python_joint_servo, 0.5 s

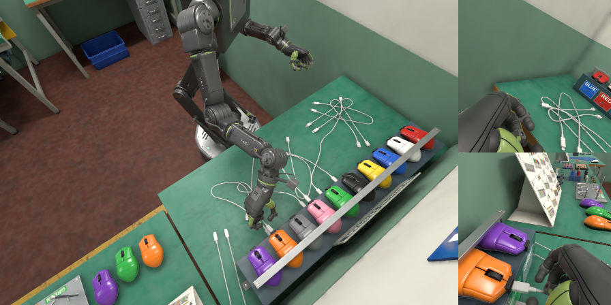R joints 27 31 18 72 -23 -81 105, 480 -671 103, 47 -30 -83, -54 -84 0, 10, tips 18 29 106, 17 65 108, 6 43 75, -10 40 65, -21 39 59. L joints -18 16 -24 128 -15 -40 95, 403 72 95, 50 -72 -47, -82 -57 0, 10, tips 17 -29 106, 17 -65 108, 6 -43 74, -10 -40 66, -21 -39 59. Torso joints 459. Base. Camera 468 -837 855, -24 42 -87, 91 41 -5
right.servo_j([0.470, 0.539, 0.314, 1.253, -0.407, -1.415, 1.840])
right.gripper.move(0.010)
right.move_thumb(0.018, 0.029, 0.106)
right.move_index(0.017, 0.065, 0.108)
right.move_middle(0.006, 0.043, 0.075)
right.move_ring(-0.010, 0.040, 0.065)
right.move_little(-0.021, 0.039, 0.059)
left.servo_j([-0.315, 0.285, -0.414, 2.234, -0.256, -0.692, 1.658])
left.gripper.move(0.010)
left.move_thumb(0.017, -0.029, 0.106)
left.move_index(0.017, -0.065, 0.108)
left.move_middle(0.006, -0.043, 0.074)
left.move_ring(-0.010, -0.040, 0.066)
left.move_little(-0.021, -0.039, 0.059)
torso.move(0.459)
base.move(0.000, 0.000, 0.000)

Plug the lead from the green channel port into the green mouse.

right.servo_j([0.290, 0.462, 0.369, 1.678, -0.419, -1.659, 1.771])
right.move_ring(-0.010, 0.040, 0.066)
left.servo_j([-0.314, 0.285, -0.414, 2.233, -0.254, -0.692, 1.658])
left.move_middle(0.006, -0.044, 0.074)
